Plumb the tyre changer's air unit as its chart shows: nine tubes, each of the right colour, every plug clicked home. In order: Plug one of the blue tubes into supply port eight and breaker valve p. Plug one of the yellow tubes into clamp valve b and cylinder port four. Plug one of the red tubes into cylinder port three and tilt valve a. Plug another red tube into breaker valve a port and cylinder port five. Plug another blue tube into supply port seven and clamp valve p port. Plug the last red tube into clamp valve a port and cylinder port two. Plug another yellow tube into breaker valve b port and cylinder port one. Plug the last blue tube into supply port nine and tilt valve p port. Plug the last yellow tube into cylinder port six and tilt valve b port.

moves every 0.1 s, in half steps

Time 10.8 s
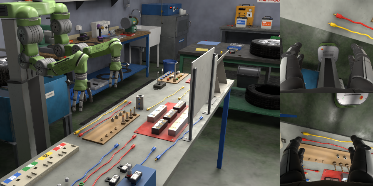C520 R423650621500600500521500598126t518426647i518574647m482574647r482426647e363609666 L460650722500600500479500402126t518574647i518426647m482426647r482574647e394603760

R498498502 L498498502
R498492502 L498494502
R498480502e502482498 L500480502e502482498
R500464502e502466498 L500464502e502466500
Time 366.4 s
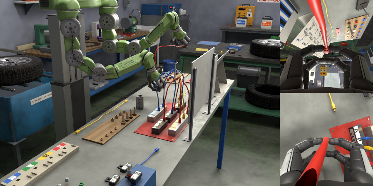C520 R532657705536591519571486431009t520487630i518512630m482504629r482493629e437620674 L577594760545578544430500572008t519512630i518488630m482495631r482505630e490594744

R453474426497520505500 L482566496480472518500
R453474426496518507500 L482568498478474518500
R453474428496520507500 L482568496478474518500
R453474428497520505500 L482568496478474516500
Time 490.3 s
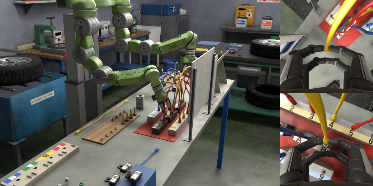C520 R543667633542591498495500400009t518487632i518512631m482505630r482495630e445621664 L581636705504599486404500473009t518513631i518488631m482496630r482506630e510594744

R494506501 Li499516489
Li499516489
Li499516490
Li499516490
Li499516490
Li499516489
R498502502 Li499516489
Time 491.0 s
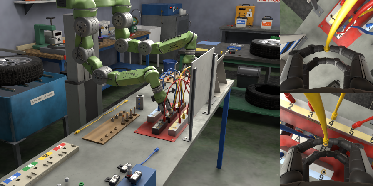C520 R542668633542591498495500400009t518487632i518512631m482505630r482495630e445621664 L581636705504599486404500473009t518513631i518488631m482496630r482506630e510594744

R498506502 Li498516490
R496508501 Li498516490
R496508501 Li498516490
R491508502499500504500t500513492i500481489m500485490r500516490 Li498516489
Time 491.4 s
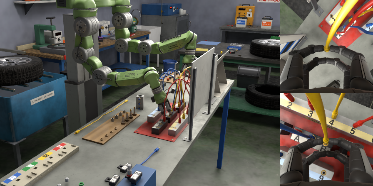C520 R542669633542591498495500400009t518487632i518512631m482505630r482495630e444621665 L581636705504599486404500473009t518513631i518488631m482496630r482506630e510594744

R487504501501500515500t500515490i500478486m500482487r500519487 L498498500i498516489
R483502502501500523500t500517489i500476483m500479485r500521484 Li498516490
R481502502502500529500t500519487i500473480m500477482r500523481 Li498516490
R483502502503500533500t500520486i500471478m500475480r500526479 Li498516490
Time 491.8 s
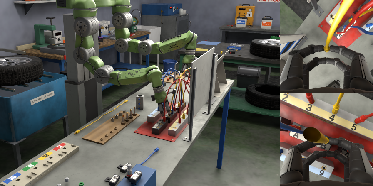C520 R540669633533595498495500400009t518487632i518512631m482505630r482495630e449619663 L581636705504599486404500473009t518513631i518488631m482496630r482506630e510594744

R487502501502500537500t500522484i500469475m500473477r500528476 Li498516490
R494500501501500531500 Li498516490
R498500500 Li498516490
Li498516490
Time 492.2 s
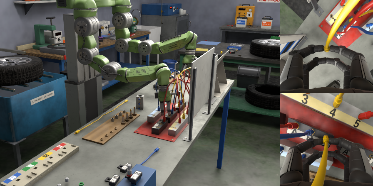C520 R538669633511599499495500400009t519487632i518512631m482505630r482495630e458613661 L581636705504599486404500473009t518513631i518488631m482496630r482506630e510594744

R496504501 Li498516490
Li498516490
Li498516490
L498500500502500500500i498516490
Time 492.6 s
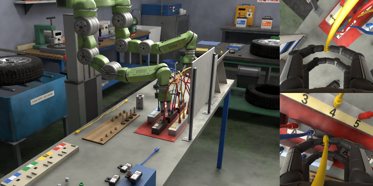C520 R538669633511599499495500400009t519488632i518512631m482505630r482495630e459613660 L581636705504599486404500473009t518513631i518488631m482496630r482506630e510594744

Li498516490
Li498516490
Li498516490
R494508501 Li498516490
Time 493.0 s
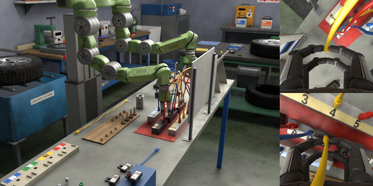C520 R538669633511599499495500400009t519488632i518512631m482505630r482495630e459613660 L581636705504599487404500473009t518513631i518488631m482496630r482506630e510594743

R491512502 Li498516490
R489518502 Li498516490
R489522502 Li498516490
R489526504 Li498516490
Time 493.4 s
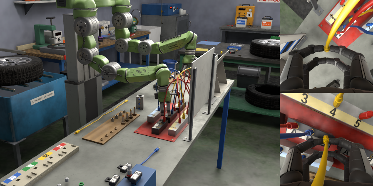C520 R538670633512599499495500400009t519488631i518512631m482505630r482495630e458614661 L581636705504599487404500473009t518513631i518488631m482496630r482506630e510594743

R487528503 Li498516490
R487526503 Li498516490
R487526503 L498498500i498516490
Li498516490
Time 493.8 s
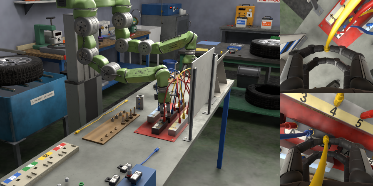C520 R538671633513599499495499400009t519488631i518513631m482505630r482495630e457614661 L581636705504599487404500473009t518513631i518488631m482496630r482506630e510594743

Li498516490
Li498516490
Li498516490
Li498516490
R487520503 Li498516490
R489514502 Li498516490
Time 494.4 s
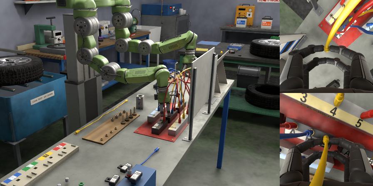C520 R538671633513599499495499400009t519488631i518513631m482505630r482495630e457614661 L581636705504599487404500473009t518513631i518488631m482496630r482506630e510594743

R491510502 Li498516490
R494504501 Li498516490
Li498516490
R494504501 Li498516490
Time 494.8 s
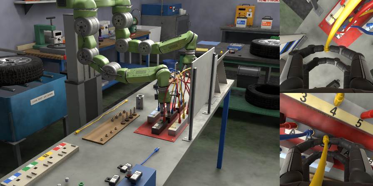C520 R538671633511599499495500400009t519488631i518512631m482505630r482495630e458614661 L581636705504599487404500473009t518513631i518488631m482496630r482506630e510594743

Li498516490
Li498516490
R498498500500500500500 Li498516490
Li498516490
Li498516490
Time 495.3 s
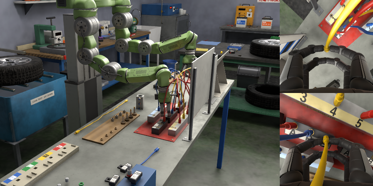C520 R538671633511599499495500400009t519488632i518512632m482505630r482495630e458614661 L581636705504599487404500473009t518513631i518488631m482496630r482506630e510594743

Li498516490
Rt500521484i500469476m500474478r500526477 Li498516490
R496500501t500511493i500483490m500486491r500514491 Li498516490
R494504501t500499500i500499500m500500501r500500501 Li498516490
R494504501500500502500i500501500m500502500r500498500 Li498516490
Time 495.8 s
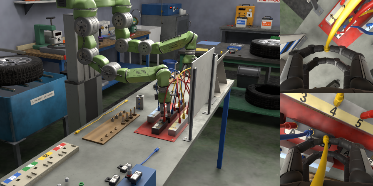C520 R538671633511599499495500400009t519487631i518512632m482505630r482495631e458614661 L581636705504599487404500473009t518513631i518488631m482496630r482506630e510594743

Rt500498500i500502500m500503500r500497500 Li498516490
Rt500498500i500502500m500503499r500497499 Li498516490
R498500502t500496500i500503500m500504500r500497500 Li498516490
Rt500492499i500508499m500512500r500488500 Li498516490
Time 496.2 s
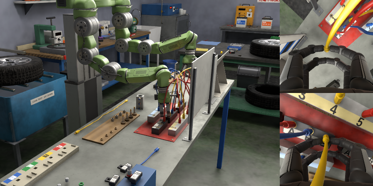C520 R537672633510599499495499400016t519484632i518515632m482510630r482491631e458614661 L581636705504599487404500473009t518513631i518488631m482496630r482506630e510594743

Rt500492500i500509499m500513500r500486500 Li498516490
Rt500496499i500505499 Li498516490
Rr500494500 Li498516490
Li498516490
Li498516490
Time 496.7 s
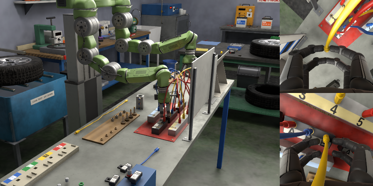C520 R537672633510599499495499400028t519478631i518522631m482522630r482478631e458614661 L581636705504599487404500473009t518513631i518488631m482496630r482506630e510594743

Li498516490
Li498516490
R498492500 Li498516490
R496484501500500498500 Li498516490
R492474500500502498500 Li498516490
R488464499501506496500 Li498516490
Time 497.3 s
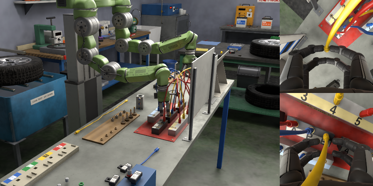C520 R537669633511599499494500400028t519478630i518522631m482522630r482478631e457613661 L581636705504599487404500473009t518513631i518488631m482496630r482506630e510594743

R480464496501506494500 Li498516490
R469472491500502492500 Li497516490
R461480489500496492500 Li497516490
R457486492500490492500 Li497516490
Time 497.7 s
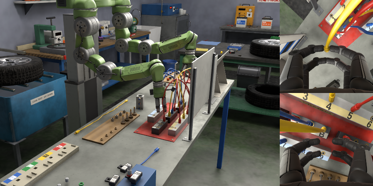C520 R532663632516599499492500400027t519478630i518521631m482522630r482478631e450614662 L581636705504599487404500473009t518513631i518488631m482496630r482506630e510594743

R456488494500488492500 Li497516490
R458486497500486492500 Li497516490
R458482497499486494500 Li497516490
R460480497501486494500 Li497516490
